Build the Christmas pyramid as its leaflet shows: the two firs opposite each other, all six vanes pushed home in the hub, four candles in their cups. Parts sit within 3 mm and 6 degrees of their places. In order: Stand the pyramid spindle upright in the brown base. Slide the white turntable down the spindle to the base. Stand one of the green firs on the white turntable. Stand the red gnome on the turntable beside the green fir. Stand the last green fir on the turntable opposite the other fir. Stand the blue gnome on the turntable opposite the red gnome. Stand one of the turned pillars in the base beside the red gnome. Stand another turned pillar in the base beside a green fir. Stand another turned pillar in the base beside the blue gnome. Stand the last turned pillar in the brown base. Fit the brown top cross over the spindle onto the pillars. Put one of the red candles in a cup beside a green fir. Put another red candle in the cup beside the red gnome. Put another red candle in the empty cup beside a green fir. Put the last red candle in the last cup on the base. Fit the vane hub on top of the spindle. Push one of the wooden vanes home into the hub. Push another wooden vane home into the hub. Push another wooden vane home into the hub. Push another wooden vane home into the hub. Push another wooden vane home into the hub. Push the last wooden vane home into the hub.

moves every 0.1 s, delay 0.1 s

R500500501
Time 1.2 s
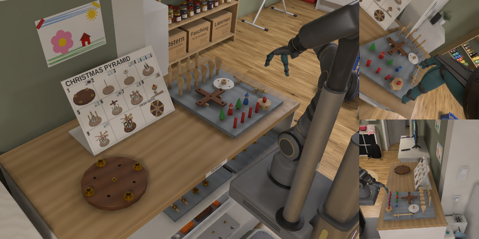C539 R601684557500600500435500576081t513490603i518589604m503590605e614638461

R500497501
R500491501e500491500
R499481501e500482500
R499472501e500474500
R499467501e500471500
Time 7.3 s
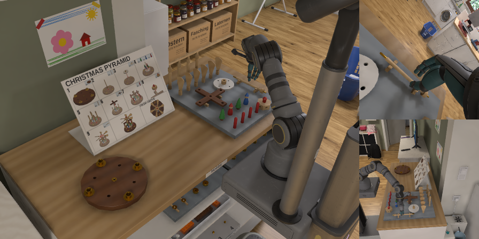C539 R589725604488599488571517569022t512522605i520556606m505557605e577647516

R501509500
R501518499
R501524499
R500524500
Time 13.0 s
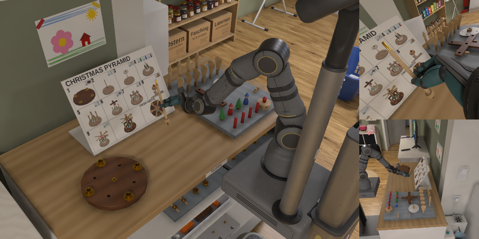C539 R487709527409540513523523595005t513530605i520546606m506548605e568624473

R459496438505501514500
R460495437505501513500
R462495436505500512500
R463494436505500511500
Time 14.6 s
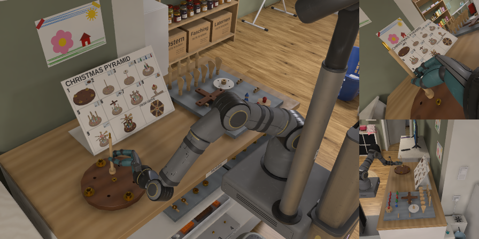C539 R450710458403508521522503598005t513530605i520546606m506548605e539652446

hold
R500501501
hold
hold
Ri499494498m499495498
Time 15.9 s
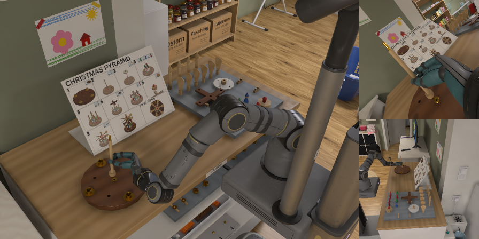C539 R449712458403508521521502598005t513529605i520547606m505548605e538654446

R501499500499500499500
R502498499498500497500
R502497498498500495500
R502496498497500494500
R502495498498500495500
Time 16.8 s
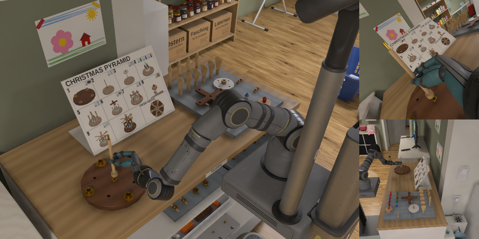C539 R450711456404517521521504598005t513529605i520547606m505548605e540650447

hold
hold
R500500502
R499501503501500501500
R498503504
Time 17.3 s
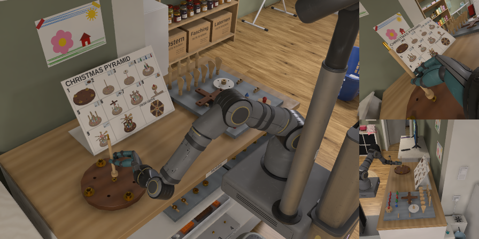C539 R450710456404517520521504598005t513529605i520547606m505548605e540650447

R498504504502500502500
R499506503
R500506502
hold
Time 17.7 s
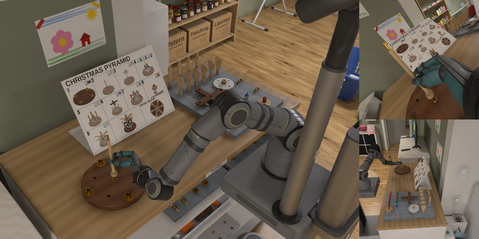C539 R450712457403516521521503598005t513529605i520547606m505548605e539651447

hold
hold
hold
R500501501t500511496m500496498
R500502501501500500500
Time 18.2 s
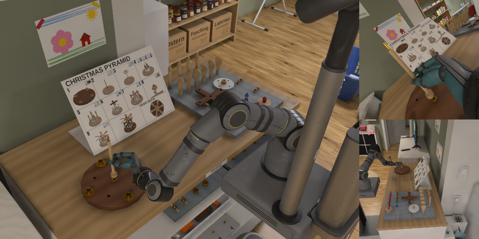C539 R450713457403515521521503598005t513529605i520547606m505548605e539652447

hold
hold
hold
hold
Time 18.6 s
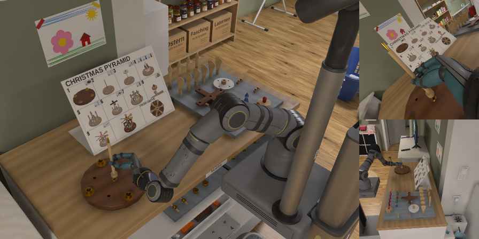C539 R450713457403515521521502598005t512530605i520547606m506548605e539653446

R500500502499500501500
hold
R500500502498500502500
R500500501498500502500e501500497
hold
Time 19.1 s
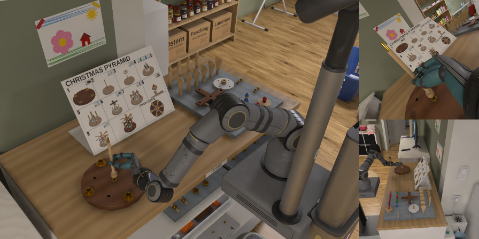C539 R449713457403514521521503598005t512530605i520547606m506548605e538653447

Rt502510497
R501500501499500500500
hold
R501499501
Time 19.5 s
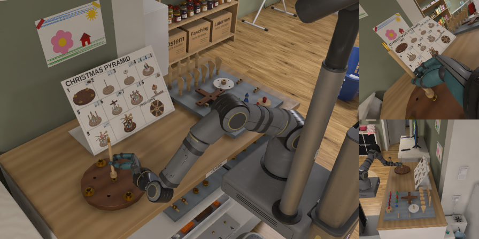C539 R449714457403513521521504598005t513530605i520547606m506548605e539653446

hold
hold
R500500501501500500500
R500501501
hold
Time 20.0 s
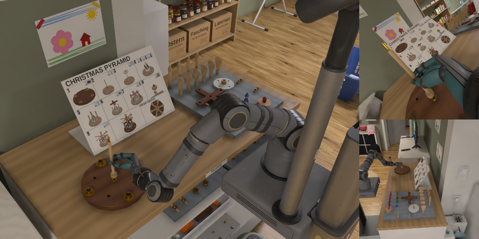C539 R450714457403513521521504598005t513530605i520547606m506548605e539653446

R499501502
R499501502
hold
R500501501
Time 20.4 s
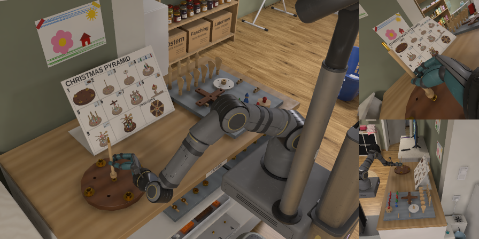C539 R449714458403513521521504598005t513530605i520547606m506548605e538653446

R501501501
hold
hold
hold
R500500501
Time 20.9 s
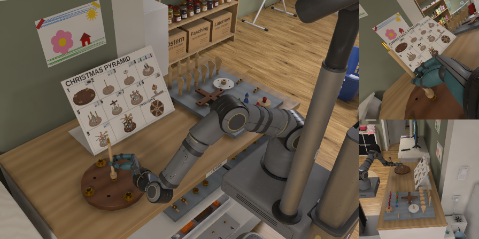C539 R449715458403513521521504598005t513530605i520547606m506548605e538654446

hold
R500501501
hold
hold
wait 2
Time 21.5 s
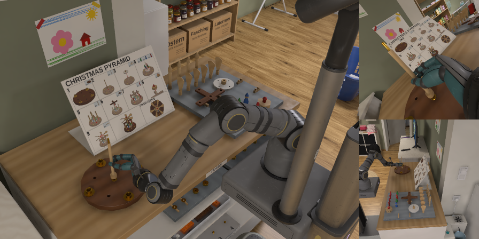C539 R449715458403513521521504598005t513530605i520547606m506548605e538654446

R501502501
R501504501
R501505501
R500506501
R500506501
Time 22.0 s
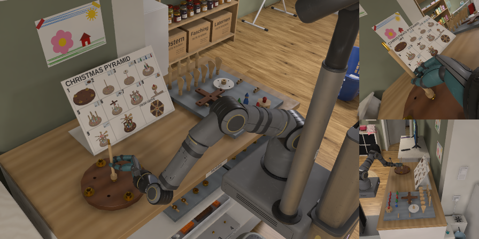C539 R449716458403513521521504598005t513530605i520547606m506548605e538655445

R500506501
R501505501
hold
hold
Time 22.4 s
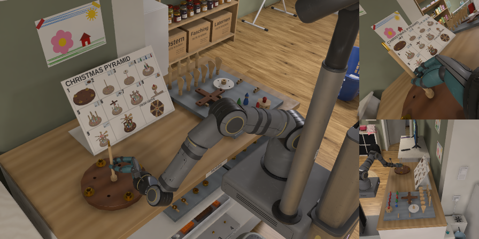C539 R449718458403513521521504598005t513530605i520547606m506548605e537656445

hold
Rt502508498i499495499m499497499
Rt500503499i500498499m500499499
Rt500499500i500501500m500501500
Rt500499500m500501500
Rt500498500i500502500m500502500
Rt500498500i500503500m500503500
Rt500495500i499507500m500506500
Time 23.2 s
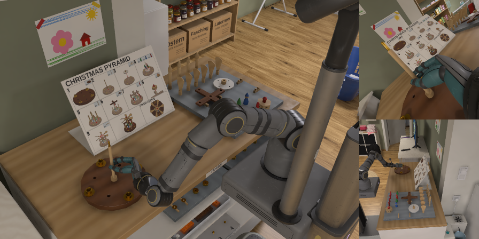C539 R449718457403513521521504598009t513528605i521548606m506550605e537656445

R500499501t500494499i499509499m500507500
Ri499507499m500505500
Rt500498499i500503499
hold
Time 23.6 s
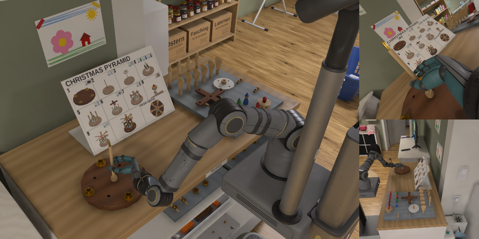C539 R449718457403513521521504598021t513522605i520556606m506556605e537656445

hold
R502499501
R511498499
R521496500500499499500
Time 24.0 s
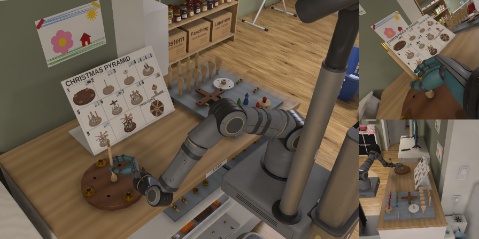C539 R449718458403513521521504598022t513522604i520557605m506557605e537656445

R530494511499494494500
R533493528498489488500
R527494549498486484500
R519496564498485483500t500497500i500503500m500503500
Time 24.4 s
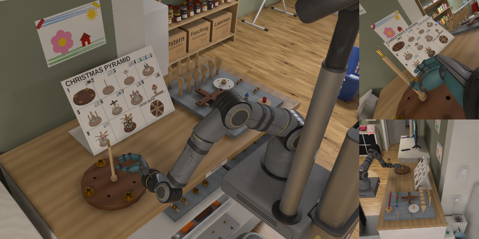C539 R456717459403518516516503599022t513522604i520557605m506557605e541649447

R512498573498486483500t500493500i500507500m500507500
R509500576498488484500
R510500577498489485500
R512501576499491486500
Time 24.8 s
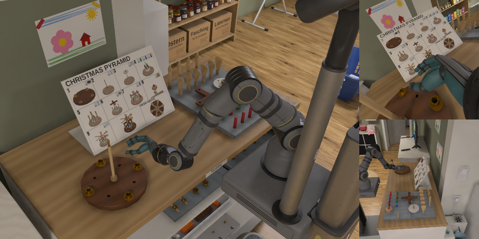C539 R461717479406535500502504600032t513517604i520562605m506562605e548637459

R516500576499492487500
R520501575500494488500
R524500573500495489500
R529500571500496490500
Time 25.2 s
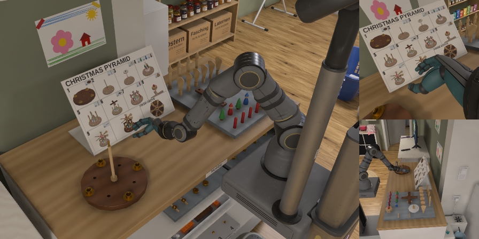C539 R465717502412548491493505600036t513515604i520563605m506564605e553632469

R533500569501497491500
R537500568501498492500
R540500565501499493500
R542500563501500494500
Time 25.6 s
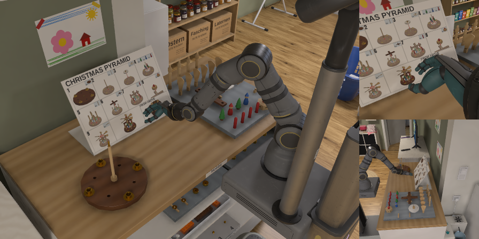C539 R474718523418556489490505599036t513515604i520564605m506564605e559631479

R545500561502500494500
R547500559502501495500e519499523
R549500558502501495500e519500522
R550500557502501495500
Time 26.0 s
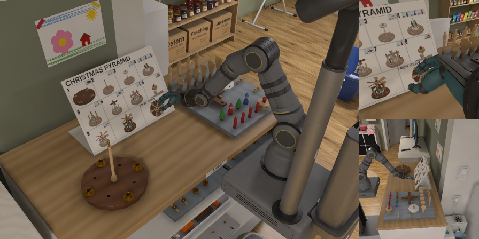C539 R488718542422561490490504599036t513515604i520564605m506564605e565630487

R551499556502501495500
R552499555502501495500
R553499553503501495500
R554499552503501495500
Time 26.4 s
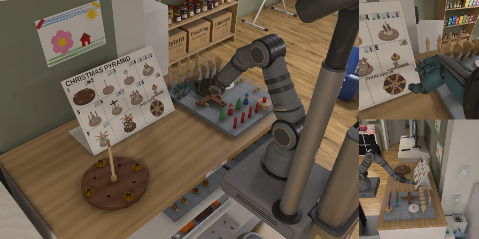C539 R503718560425566492491503600036t513515604i520564605m506564605e571630494

R555499552503501495500
R555498551502501495500
R555497551502500494500e517509520
R556497550502499493500e514511520
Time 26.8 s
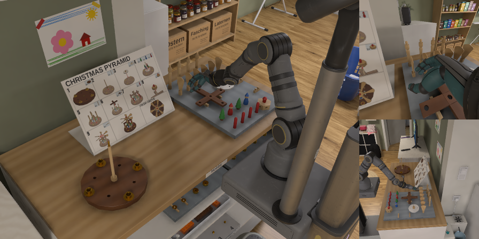C539 R520718576428570494493500600036t513515604i520564605m506564605e578632501

R556497550502497492500
R557498550502496492500
R557499550502495490500
R555501549502493489500
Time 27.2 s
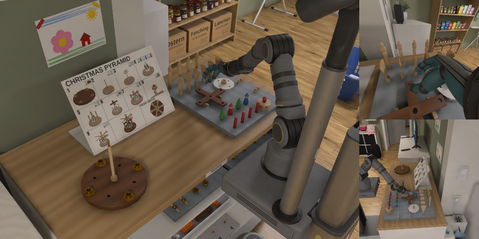C539 R537717591434575494490499600036t513515604i520564605m506564605e582636507

R550506544502492487500
R543512538501491487500
R530517526501492489500
R519519516501493491500
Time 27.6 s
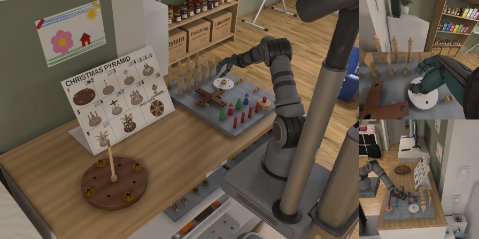C539 R553719605444582491482499598036t513515604i520564605m506564605e584645516

R509515508
hold
hold
R500501500
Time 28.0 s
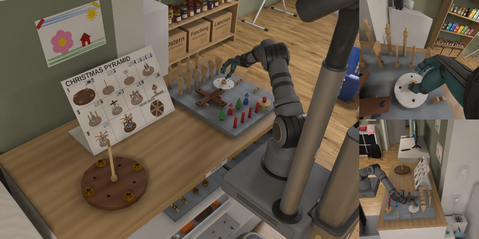C539 R559724609451586488476500597036t513515604i520564605m506564605e585651520

hold
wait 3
R499500499
hold
hold
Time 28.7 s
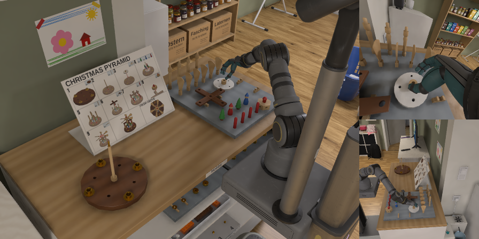C539 R559724609451586488476500597036t513515604i520564605m506564605e585651520

hold
hold
R500508500
R501517500499500499500
R501523500
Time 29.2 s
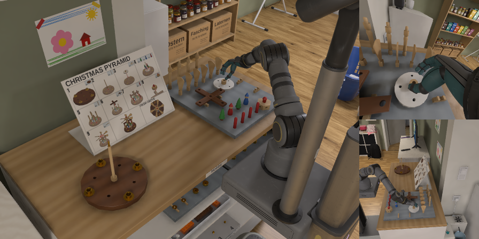C539 R558725609451587488476500597036t513515604i520564605m506564605e585651520

R501523500
R500517499
hold
hold
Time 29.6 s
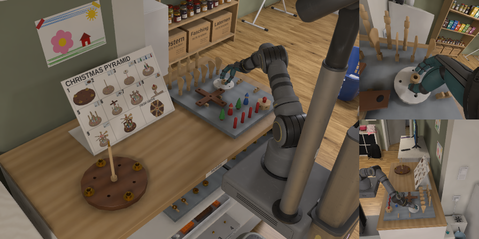C539 R559732609452587487476501597036t513515604i520564605m506564605e585654522

R500501500t500503500i500497500m500497500
Rt500505500i500495500m500495500
hold
Rt500504500i500495500m499495500
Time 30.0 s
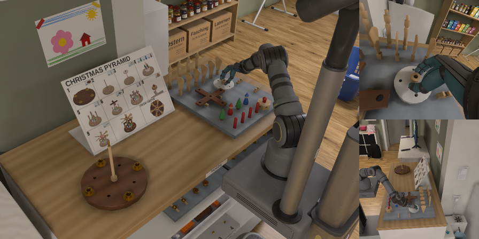C539 R559732609452587488476500597030t513518604i520560605m506562605e585654522

Rt500503500i500495500m499495500
Rt500503500i500495500m499495500
Rt500503500i500495500m500495500
Rt500503500i500495500m500495500
